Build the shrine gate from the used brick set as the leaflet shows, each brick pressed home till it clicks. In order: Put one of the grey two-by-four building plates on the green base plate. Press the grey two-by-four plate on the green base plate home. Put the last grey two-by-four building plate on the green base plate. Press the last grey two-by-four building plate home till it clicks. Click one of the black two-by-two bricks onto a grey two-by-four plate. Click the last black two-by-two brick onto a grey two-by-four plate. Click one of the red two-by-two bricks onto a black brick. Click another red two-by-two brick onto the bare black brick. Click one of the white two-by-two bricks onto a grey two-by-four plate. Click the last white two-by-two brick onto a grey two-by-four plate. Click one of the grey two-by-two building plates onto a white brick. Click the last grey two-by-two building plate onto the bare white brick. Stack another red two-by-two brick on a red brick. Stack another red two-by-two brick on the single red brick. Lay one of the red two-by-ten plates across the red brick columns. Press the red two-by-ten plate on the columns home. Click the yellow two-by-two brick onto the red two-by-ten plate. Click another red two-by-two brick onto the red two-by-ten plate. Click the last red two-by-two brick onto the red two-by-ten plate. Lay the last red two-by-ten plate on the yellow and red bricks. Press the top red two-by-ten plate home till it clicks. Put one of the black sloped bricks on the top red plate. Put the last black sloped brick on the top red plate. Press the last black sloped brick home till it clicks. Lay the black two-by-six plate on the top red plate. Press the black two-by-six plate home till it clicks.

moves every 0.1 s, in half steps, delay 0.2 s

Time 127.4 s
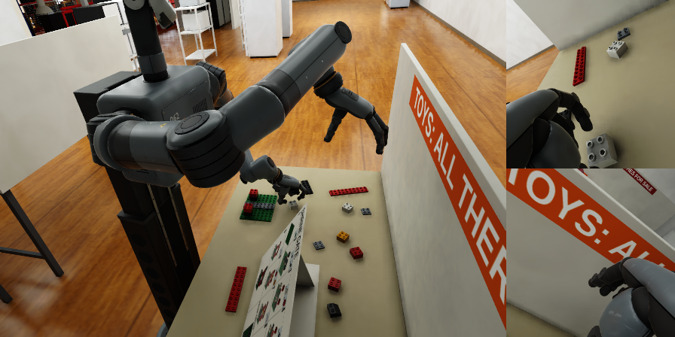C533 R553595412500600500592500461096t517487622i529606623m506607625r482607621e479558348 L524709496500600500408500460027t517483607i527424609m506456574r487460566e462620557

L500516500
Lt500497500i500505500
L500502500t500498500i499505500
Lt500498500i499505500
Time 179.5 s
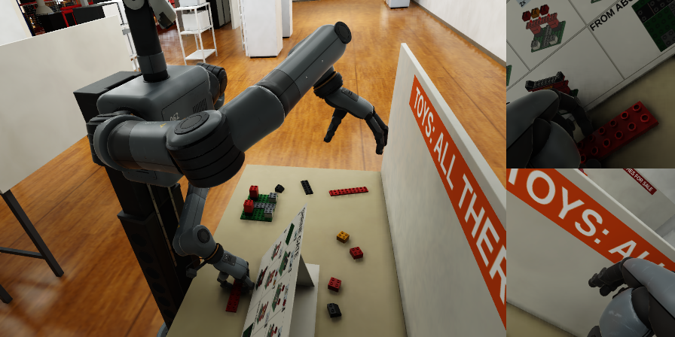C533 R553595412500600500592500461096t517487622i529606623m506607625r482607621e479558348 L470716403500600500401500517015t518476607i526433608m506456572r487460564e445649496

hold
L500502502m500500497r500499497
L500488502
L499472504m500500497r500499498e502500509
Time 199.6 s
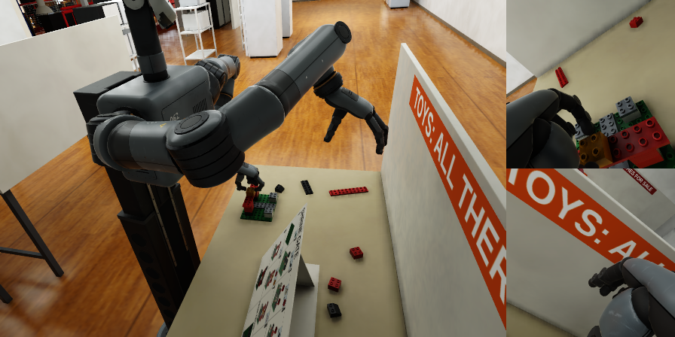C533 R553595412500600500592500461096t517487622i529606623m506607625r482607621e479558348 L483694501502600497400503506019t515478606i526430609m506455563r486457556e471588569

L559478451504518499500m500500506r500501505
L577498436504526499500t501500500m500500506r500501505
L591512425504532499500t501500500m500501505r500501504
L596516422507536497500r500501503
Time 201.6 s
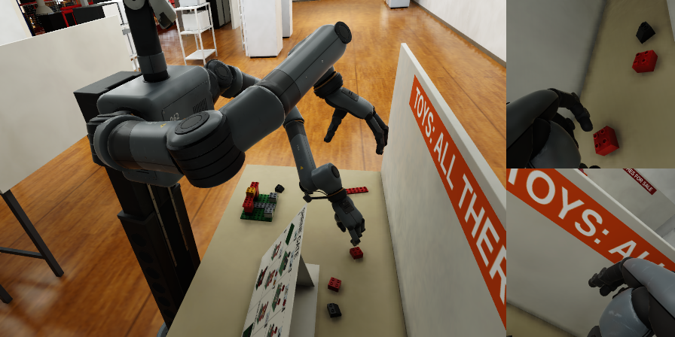C533 R553595412500600500592500461096t517487622i529606623m506607625r482607621e479558348 L566701434520598505461504592026t517483607i527425609m506456574r487460566e520610529

L503512496
hold
hold
hold
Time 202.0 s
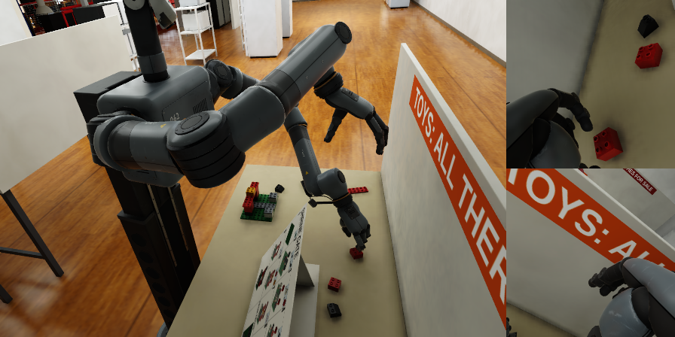C533 R553595412500600500592500461096t517487622i529606623m506607625r482607621e479558348 L569704432520598504462504592026t517483607i527425609m506456574r487460566e521612524

L504506491
L510514482
L511522478500498500500
L510528482
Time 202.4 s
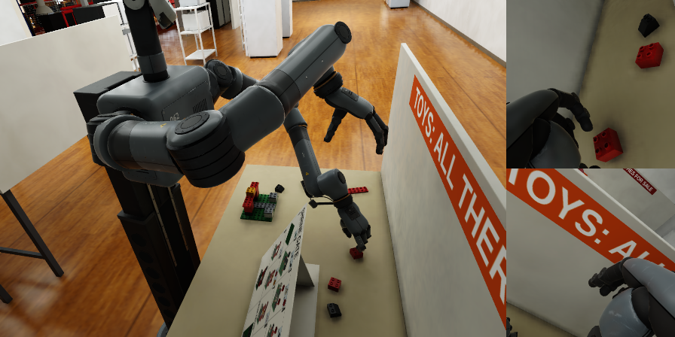C533 R553595412500600500592500461096t517487622i529606623m506607625r482607621e479558348 L570705431520598504462504592026t517483607i527425609m506456574r487460566e521613523

L506528489e497518477
L503526496t500497500i500503500e495516485
L500522500t500495500i500505500e492516490
L500516500e493512494
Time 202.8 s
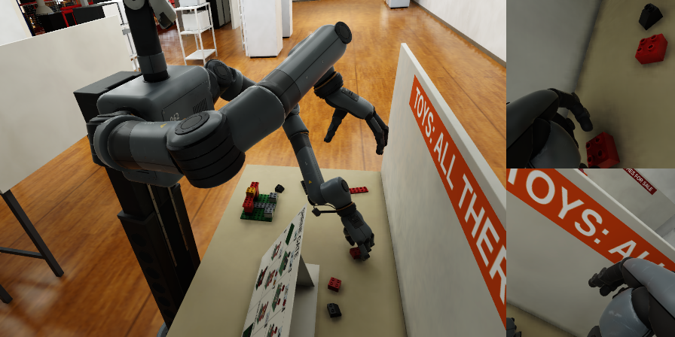C533 R553595412500600500592500461096t517487622i529606623m506607625r482607621e479558348 L571711428520598505461504592026t517483607i527425609m506456574r487460566e521617517

L500508500t500497500i500505500e496506497
Lt500498500i500505500e498502500
Li500505500
Lt500501500i500500501
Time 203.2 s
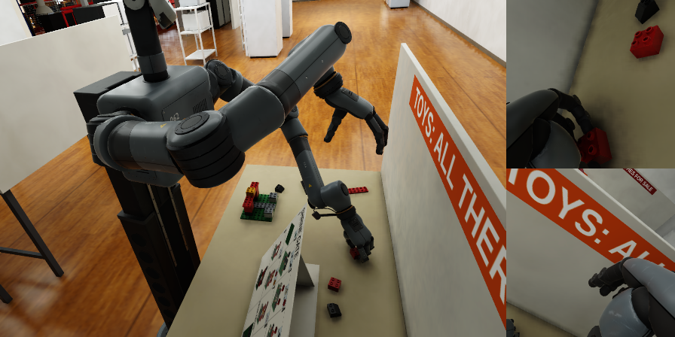C533 R553595412500600500592500461096t517487622i529606623m506607625r482607621e479558348 L571714428520598504461504592018t517478608i526431609m506456574r487460566e520619516

Lt501496499i500504498m500500499r500500499
Lt501489497i499510495m500500497r500500497
L500496500t502485495i499514493
L500482500m500500497r500500497
L498466502t502484495i499516493m500500497r500500497
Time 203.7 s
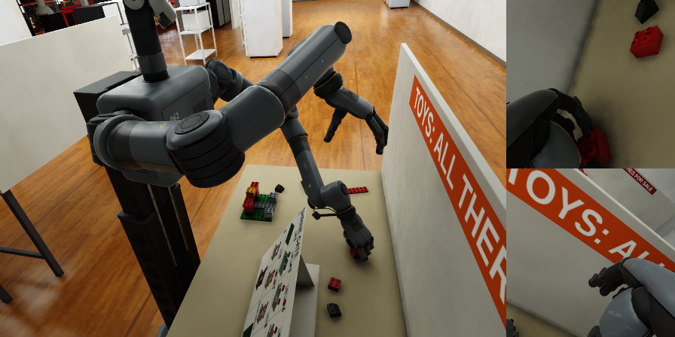C533 R553595412500600500592500461096t517487622i529606623m506607625r482607621e479558348 L571714428520598504461504592015t517476607i526433608m506456573r487460565e520619516

L487454514500496500500m500500497
L470450528500490500500t502485495m500500497r500500497
L449458551500484500500m500500497e473484572
L432468570500478500500m500500497r500499497e457490581
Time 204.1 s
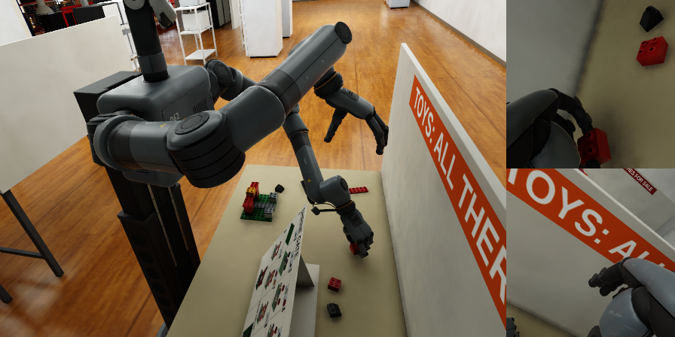C533 R553595412500600500592500461096t517487622i529606623m506607625r482607621e479558348 L570707429520598505460504591014t517475608i526433609m506456569r487460561e521616520

L419478583500472500500e443492586
L412482588500468500500m500500497r500499498
L410482589500466502500
L409482591500462502500
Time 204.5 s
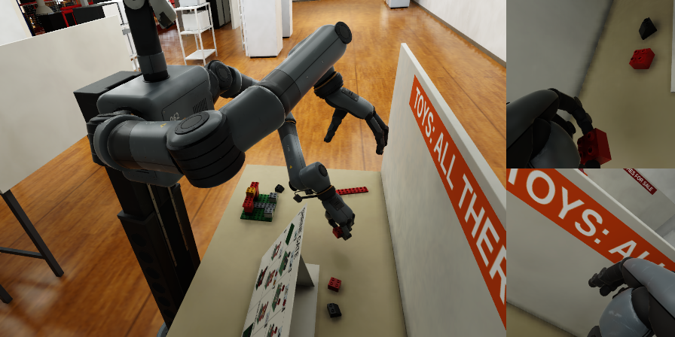C533 R553595412500600500592500461096t517487622i529606623m506607625r482607621e479558348 L557700443519598507446504584014t517475608i526433609m506456566r487459558e513613536

L409482591500460500500m500499499r500499499e431474565
L409482593500460500500e435466558
L409482593500460500500e438460552
L411484592500460500500e444456543
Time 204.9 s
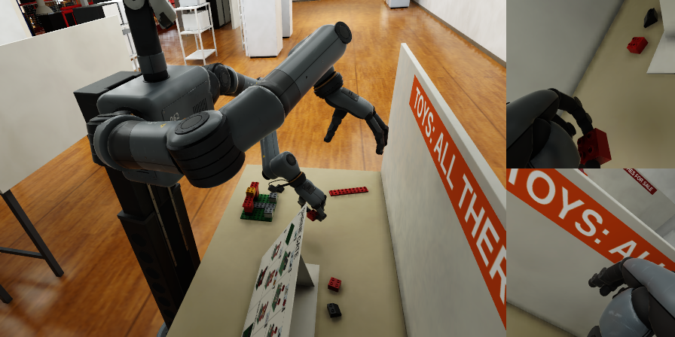C533 R553595412500600500592500461096t517487622i529606623m506607625r482607621e479558348 L538696462516598511425505566014t517475608i526433609m506456563r487458557e497609552

L409484593500460500500e449450538
L409484591500460500500
L412484590502462502500
L415484586502466502500
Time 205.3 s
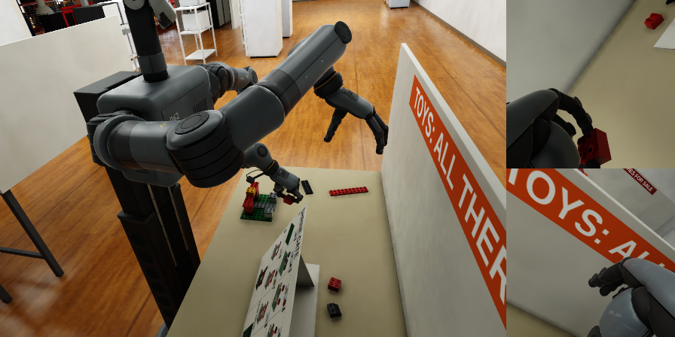C533 R553595412500600500592500461096t517487622i529606623m506607625r482607621e479558348 L519692482513598514410506542014t517475608i526433609m506455563r486458556e485599562

L422486580500472500500
L430488573500474500500
L440494563502480500500
L448500554502484500500
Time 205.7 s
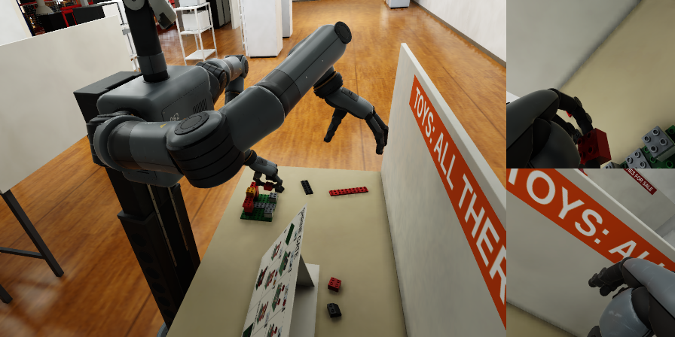C533 R553595412500600500592500461096t517487622i529606623m506607625r482607621e479558348 L501688500509598516402506519014t517475608i526433609m506455563r486458556e478587567

L458512542500488500500
L469524530500490500500
L482528517
L492526507
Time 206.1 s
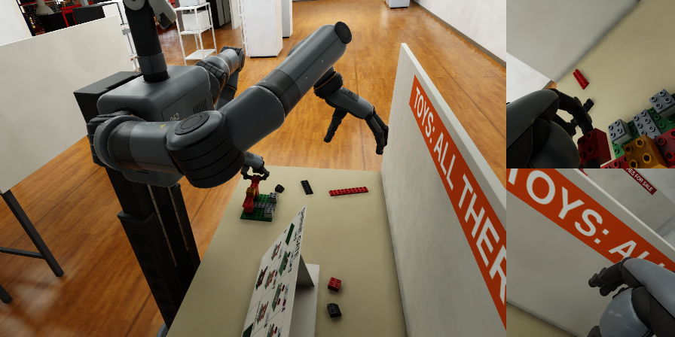C533 R553595412500600500592500461096t517487622i529606623m506607625r482607621e479558348 L489688511507598517400506507014t517475608i526433609m506455563r486458556e475581568

L500516502e502510500
hold
hold
hold
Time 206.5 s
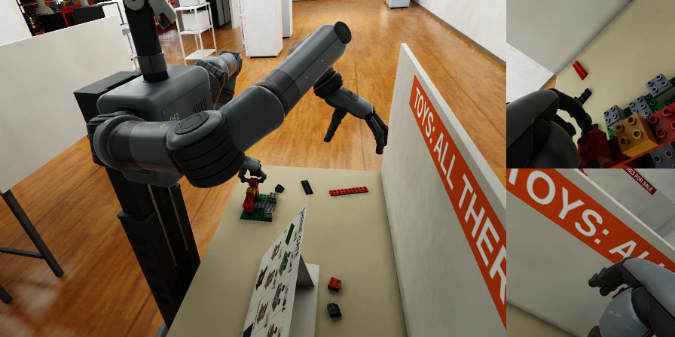C533 R553595412500600500592500461096t517487622i529606623m506607625r482607621e479558348 L487693514506598517400506504014t517475608i526433609m506455563r486458556e473584569

L498504500502498500500
L496508499502498498500
L498508500502498498500
L498506500
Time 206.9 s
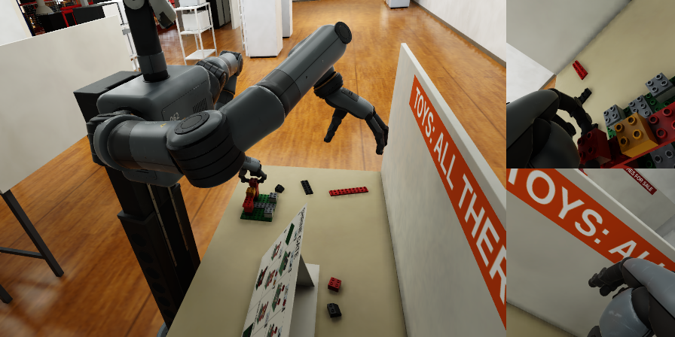C533 R553595412500600500592500461096t517487622i529606623m506607625r482607621e479558348 L487693514506598518400505504014t517475608i526433609m506455563r486458556e473585568

L500508500
L500510502
L500512502
L500514502
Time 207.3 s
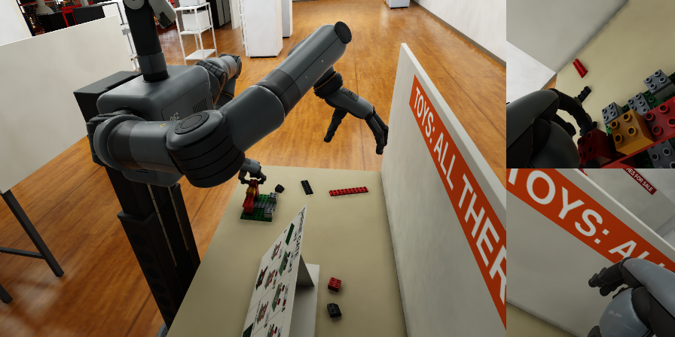C533 R553595412500600500592500461096t517487622i529606623m506607625r482607621e479558348 L486695514507598519400506503014t517475608i526433609m506455563r486458556e472587568

L499518504
L499518504
hold
L499516506
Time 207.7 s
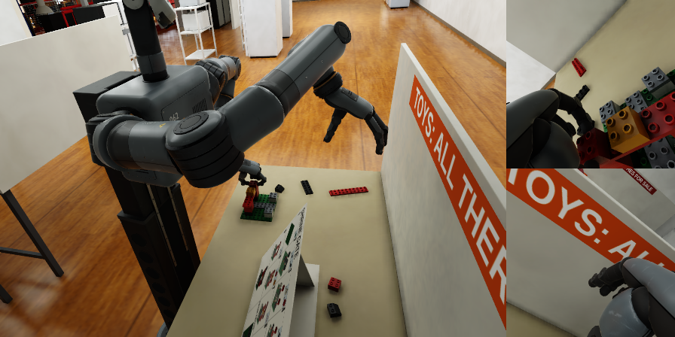C533 R553595412500600500592500461096t517487622i529606623m506607625r482607621e479558348 L486697514507598519400507503014t516475607i526433609m506455563r486458556e472589568

hold
hold
L499508504
L500500502t503489497i499513494
L500498500t501496499i500505498
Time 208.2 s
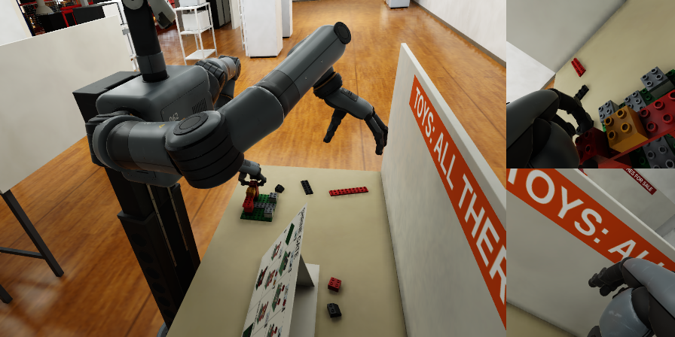C533 R553595411500600500592500461096t517487622i529606623m506607625r482607621e479558348 L486697514507598518400506503014t515475606i526433609m506455563r486458556e471589568

L500496500t500501500i500499500
Lt500502500
L498494500t499503501i500498500
L500482500t499503500i500498499
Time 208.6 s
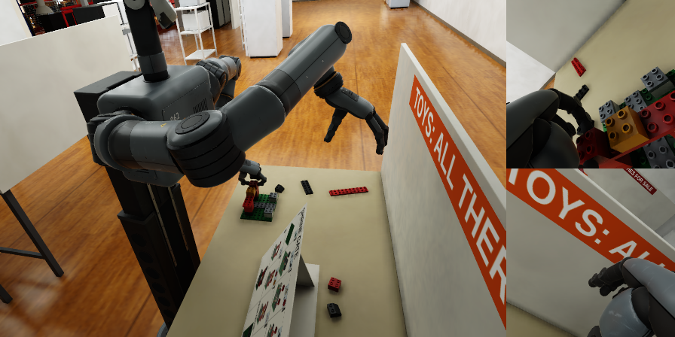C533 R553595412500600500592500461096t517487622i529606623m506607625r482607621e479558348 L486696514506598519400506503015t515475607i526431610m506455563r486458556e471589568

L503466496t500506499i500493499m500500502r500501502
L510458482500508500500t502505500m500500506r500501505
L520460463498516500500m500502507r500500506
L533476438498524502500i500499500m500501507r500501506
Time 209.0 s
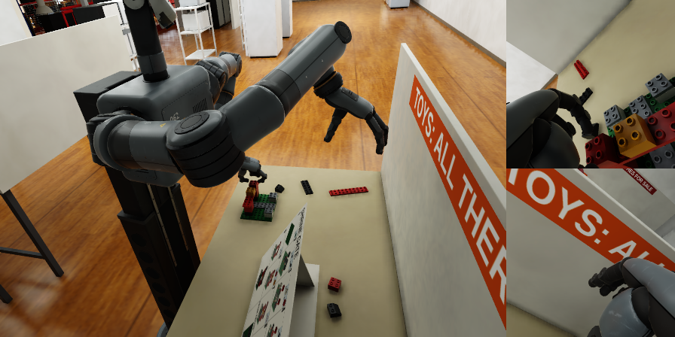C533 R553595412500600500592500461096t517487622i529606623m506607625r482607621e479558348 L487691513506598519400506503023t515480607i526427609m506455564r487458557e473586569

L544496417496532501500m500500506r500501505
L553508403496542501500r500501504
L558512396495550503500e530548484
L559514394495554505500m500500501e539544481
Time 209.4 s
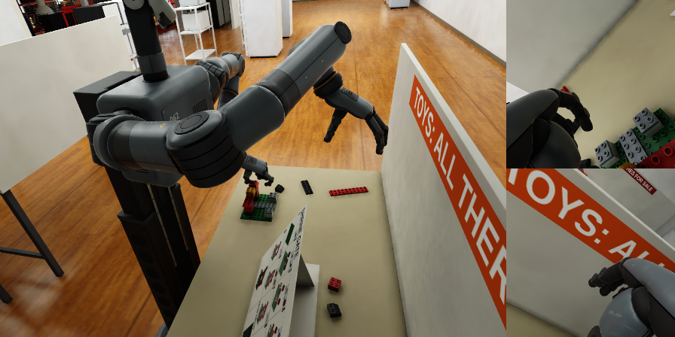C533 R553595412500600500592500461096t517487622i529606623m506607625r482607621e479558348 L494688499509598515403506523026t517482607i527424609m506456573r487459565e476586568

L559514396495556505500e544542476
L556514397495556505500e548540473
L555514401495556505500e556536469
L555514403495558505500e563532462
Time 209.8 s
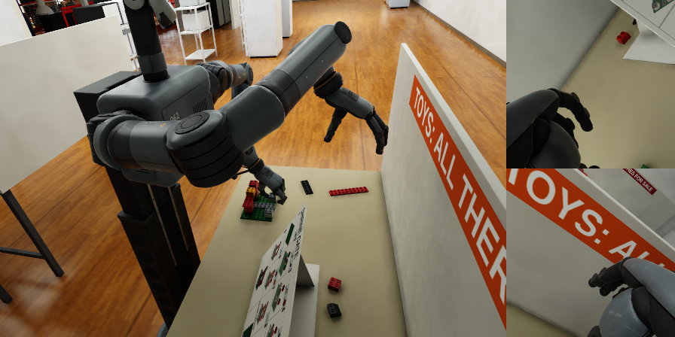C533 R553595412500600500592500461096t517487622i529606623m506607625r482607621e479558348 L507691476511599509419504559026t517482607i527424609m506456574r487460566e483596564

L554514405496556507500e573526452
L555512403496556507500e586518440
L555512401498556508500e599506427
L555514401499556506500e609492410
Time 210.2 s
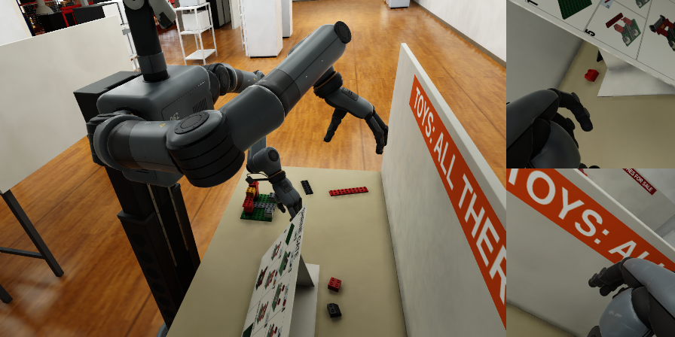C533 R553595412500600500592500461096t517487622i529606623m506607625r482607621e479558348 L519694455509600503450502587026t517482607i527424609m506456575r487460566e496604556

L558514398499556506500
L555514401501552506500
L553512405501548506500
L551512413501542504500
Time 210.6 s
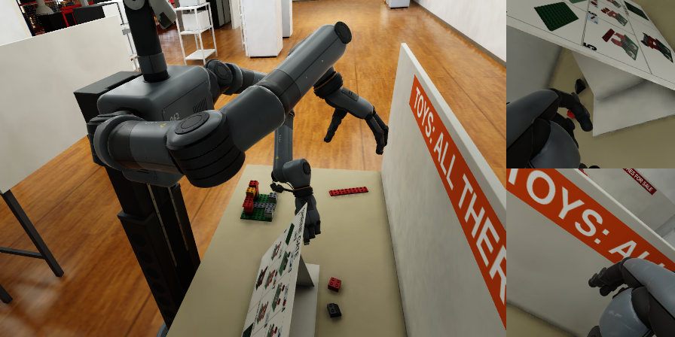C533 R553595412500600500592500461096t517487622i529606623m506607625r482607621e479558348 L530697433505600499490501599026t517482607i527424609m506456575r487460566e519603536

L550510418501536504500
L545508430502528502500
L541506439502522500500
L531510449502518500500
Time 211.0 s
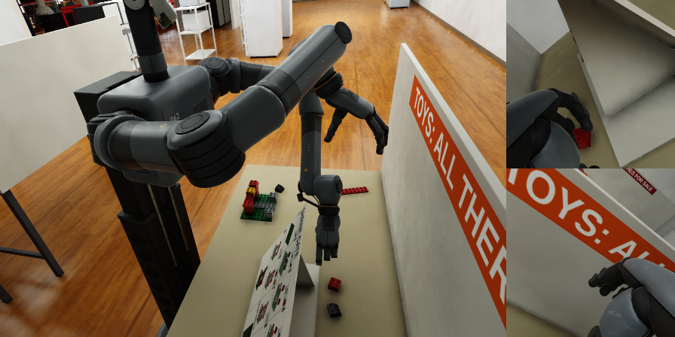C533 R553595412500600500592500461096t517487622i529606623m506607625r482607621e479558348 L541700415501600499520501598026t517482607i527424609m506456575r487460566e537588502

L525514458502514500500
L514518474e487522456
L507518485500502500500e492528488
L503512496
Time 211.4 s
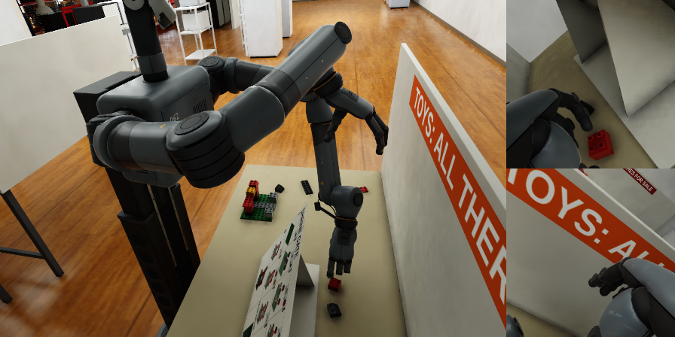C533 R553595411500600500592500461096t517487622i529606623m506607625r482607621e479558348 L547703404500600500532499595026t517482607i527424609m506456575r487460566e535582474

L500504500
hold
hold
hold
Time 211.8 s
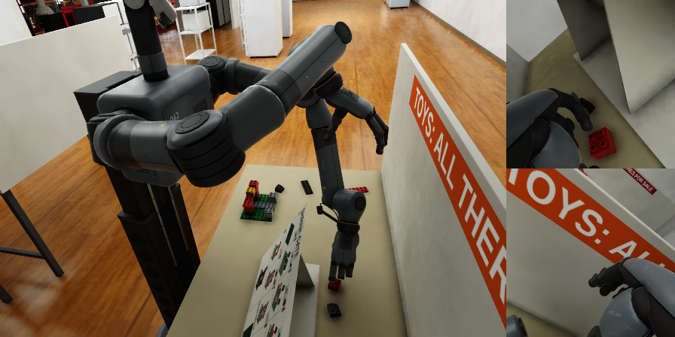C533 R553595412500600500592500461096t517487622i529606623m506607625r482607621e479558348 L548705403500600500532500595026t517482607i527424609m506456575r487460566e534586473

L496506489
L494512480
L493520476500502500500e490532490
L493526476e487538493
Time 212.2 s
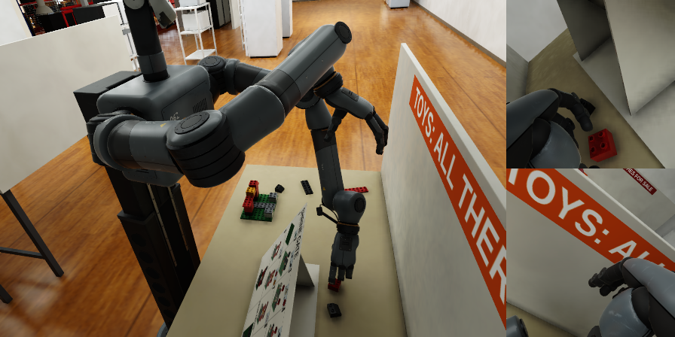C533 R553595412500600500592500461096t517487622i529606623m506607625r482607621e479558348 L547705402500600500532500595026t517482607i527424609m506456575r487460566e534587472

L495528485e488540498
L497526493t501497500i500503500e490534500
L500522500t501495500i500505500
L500516500
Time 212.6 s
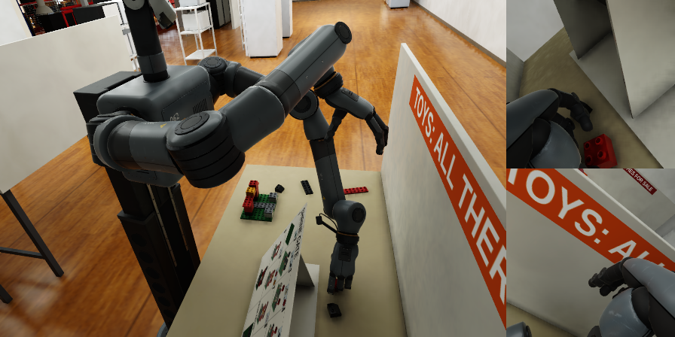C533 R553595412500600500592500461096t517487622i529606623m506607625r482607621e479558348 L546711398500600501533499594026t517482607i527424609m506456575r487460566e532594470

Lt500497500i500505500
Li500505500
Lt500499500i500505500
Li500501500
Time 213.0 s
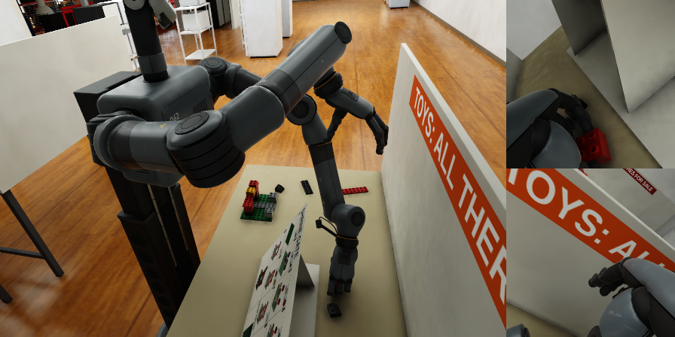C533 R553595412500600500592500461096t517487622i529606623m506607625r482607621e479558348 L546714398500600500533500594018t518477607i526431609m506456575r487460566e530598469

Lt500496499i499504498m500500499r500500499
Lt501490497i499510495m500500497r500500497
L500498500t501485495i499514493
L500484502m500500497r500500497
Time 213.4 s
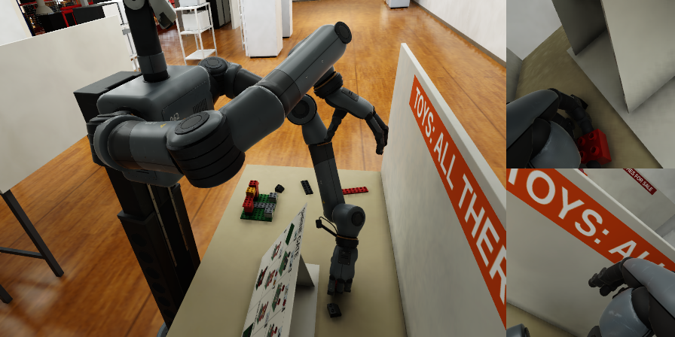C533 R553595412500600500592500461096t517487622i529606623m506607625r482607621e479558348 L546714398500600500533500594015t517477607i526433609m506456574r487459566e530598470

L499468504500498500500t502484495i499516493m500500497r500500497
L494454519500492500500m500500497
L486450538500484502500m500500497r500500497
L472458564500472502500m500500497
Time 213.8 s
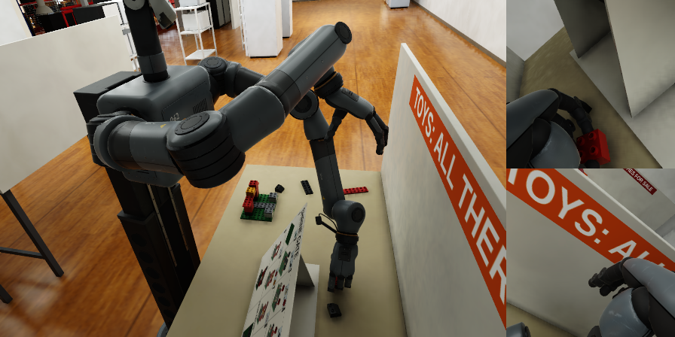C533 R553595412500600500592500461096t517487622i529606623m506607625r482607621e479558348 L546709398500600500532500595014t516475607i526433609m506456570r487459562e532595471

L462472586500464502500m500500497r500499497
L458480606500454502500
L456482615500446500500m500500497r500499498
L457484620500440500500e410566686
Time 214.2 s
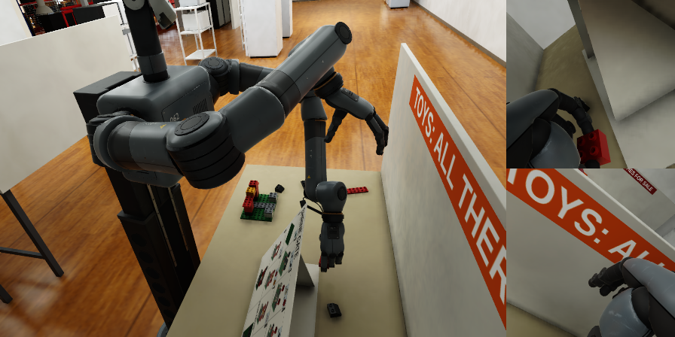C533 R553595411500600500592500461096t517487622i529606623m506607625r482607621e479558348 L540701413499600500510500600014t516475608i526433609m506456566r487459558e537590495

L458486616500438500500
L456488611500438500500t503485494m500499499r500499499
L452490604500438500500
L441490598500436502500
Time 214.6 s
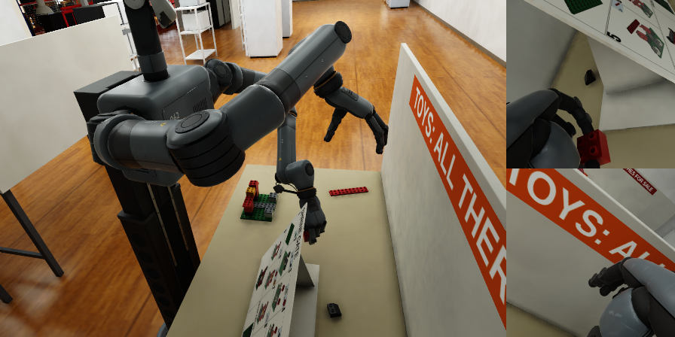C533 R553595412500600500592500461096t517487622i529606623m506607625r482607621e479558348 L531698438500600499466500594014t516475608i526433609m506456564r487458557e520602534

L430490592500436502500e408498569
L417490585500436502500e417494554
L408490577500438500500e422496543
L405490574500440500500e423496535
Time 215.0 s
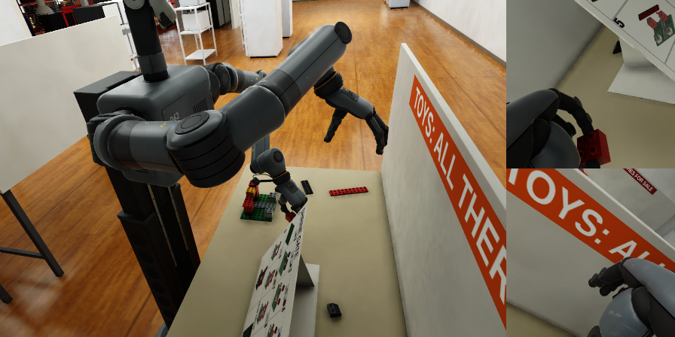C533 R553595412500600500592500461096t517487622i529606623m506607625r482607621e479558348 L519695459500600499427501569014t517475608i526433609m506455563r486457556e499604554

L408492571500444502500e431494528
L412492570500448502500e440490524
L419494563500456500500
L430496553500466500500
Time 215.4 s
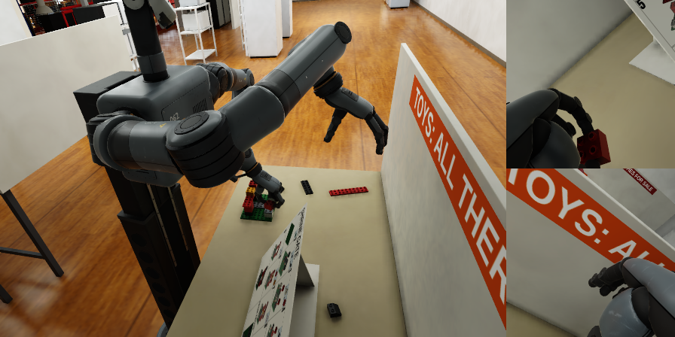C533 R553595412500600500592500461096t517487622i529606623m506607625r482607621e479558348 L500692475500600498405501533014t517475608i526433609m506455563r486457556e483601562

L437498546500472502500
L449502538500478502500
L459506530500484502500
L473512521
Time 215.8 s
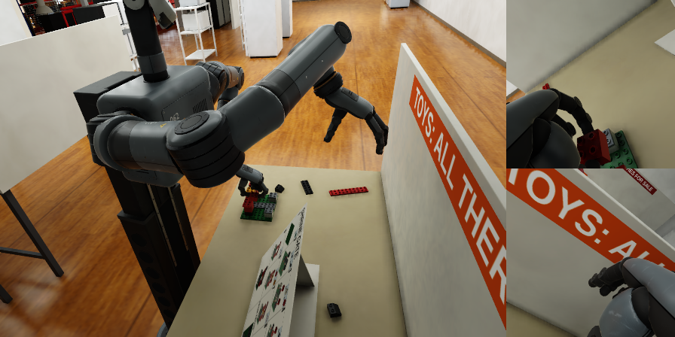C533 R553595412500600500592500461096t517487622i529606623m506607625r482607621e479558348 L486690486501600498400501509014t517475608i526433609m506455563r486457556e474598566

L485516513
L493512505
hold
hold
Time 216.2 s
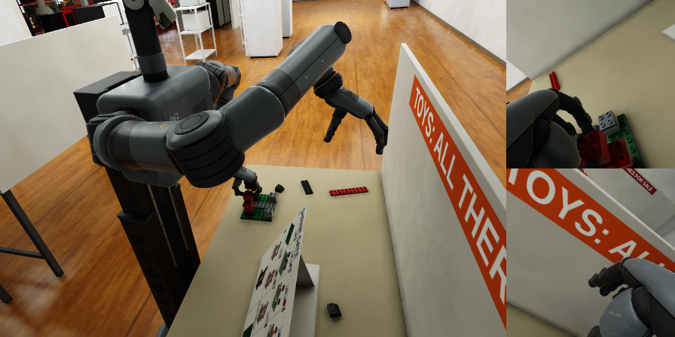C533 R553595412500600500592500461096t517487622i529606623m506607625r482607621e479558348 L481692490501600498400501504014t517475608i526433609m506455563r486457556e470597567

hold
L498506500502496498500
L498512500
L498514500500496498500
L500514500
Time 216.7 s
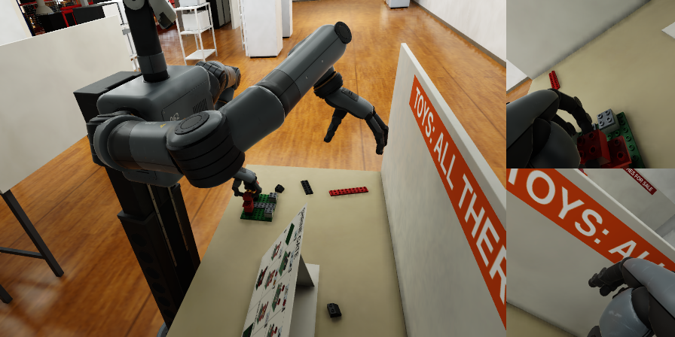C533 R553595412500600500592500461096t517487622i529606623m506607625r482607621e479558348 L481693490501600498400501503014t517475608i526433609m506455563r486457556e469599566

L500514502
L498514502
L500518502e505510495
L499518504
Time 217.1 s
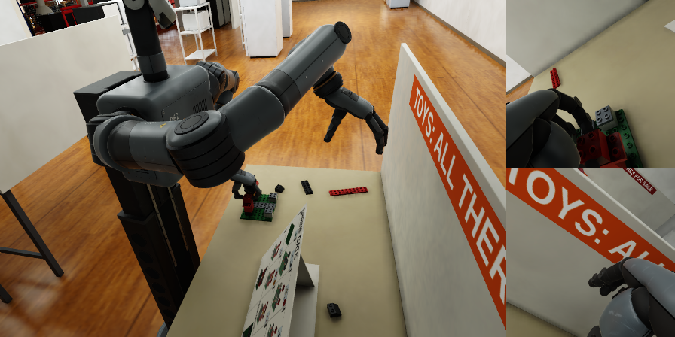C533 R553595412500600500592500461096t517487622i529606623m506607625r482607621e479558348 L480696490502600498400502501014t516475607i526433609m506455563r486457556e468601566

L499518504
L499516504
hold
hold
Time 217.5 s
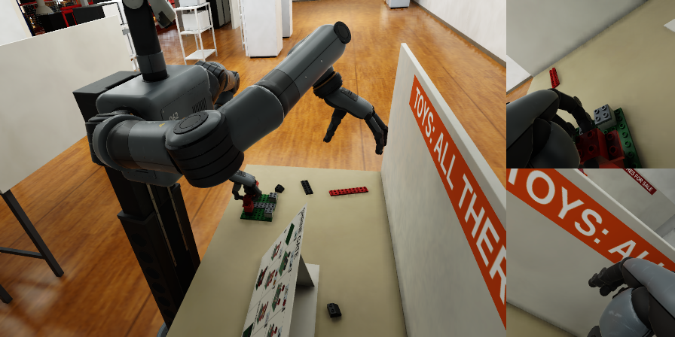C533 R553595412500600500592500461096t517487622i529606623m506607625r482607621e479558348 L480697490502600498400502501014t516475607i526433609m506455563r486457556e469602565

L500508502
L500502500t502489497i499513495
L500500500t501496499i500505499
L500498500t500501500i500499500
Lt500502500
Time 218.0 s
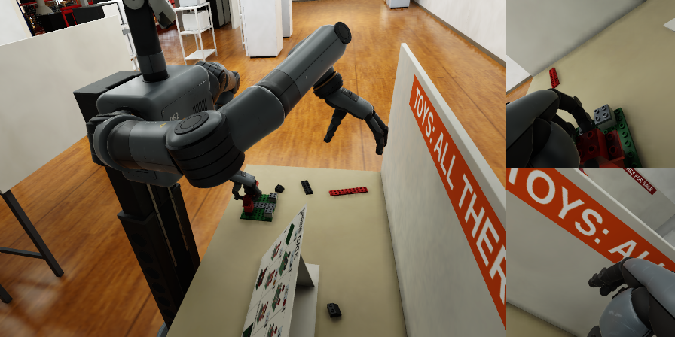C533 R553595412500600500592500461096t517487622i529606623m506607625r482607621e479558348 L480697490502600498400502501014t516475607i526433609m506455563r486457556e469602565

L500494500t500503500i500498500
L500482500t500503499i500498499
L504468501t500506500i500494499m500500502r500501502
L520460504500492500500t501505500i501494500m500501506r500501505
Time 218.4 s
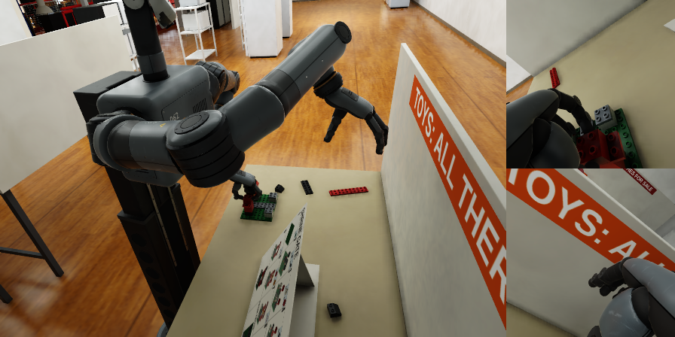C533 R553595412500600500592500461096t517487622i529606623m506607625r482607621e479558348 L480696490502600498400502501018t516477607i526431609m506455563r486457556e469602565

L543460507500482500500t501503501m500502507r500502506
L571480511498472502500m500501507r500502506
L593502513496464501500m500500506r500501505
L607514518494454499500r500500504e528514492
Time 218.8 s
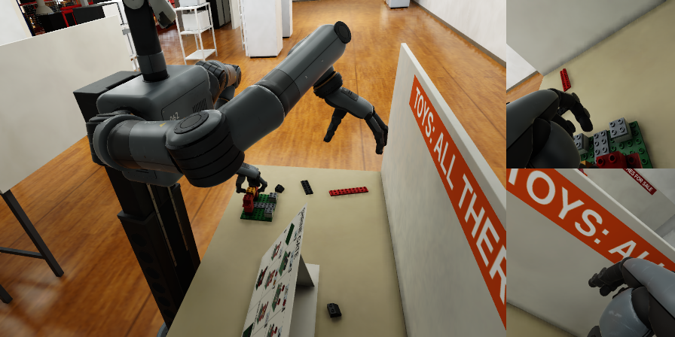C533 R553595412500600500592500461096t517487622i529606623m506607625r482607621e479558348 L487688491502600498400501492025t517482607i527425609m506457569r487459562e471596567

L612518519494446499500e527528487
L610518519494444499500e522536484
L605516518496444499500m500500501e517546479
L601516517496442497500e515554475
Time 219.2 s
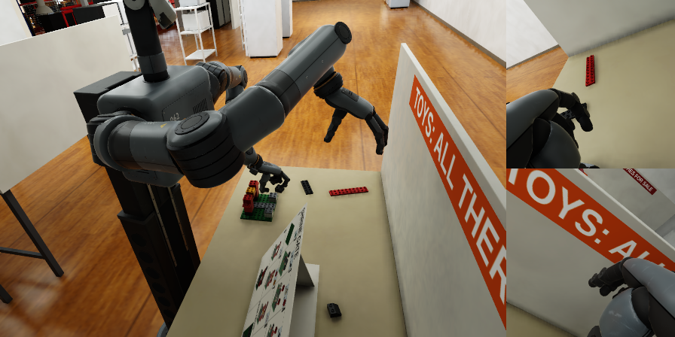C533 R553595412500600500592500461096t517487622i529606623m506607625r482607621e479558348 L510691495503600494409500458025t517483608i527425609m506456574r487460566e477598565

L599518516495442497500e516556471
L599518516495444495500e519558465
L597516514497446495500e523560458
L599516515497444495500e529560451
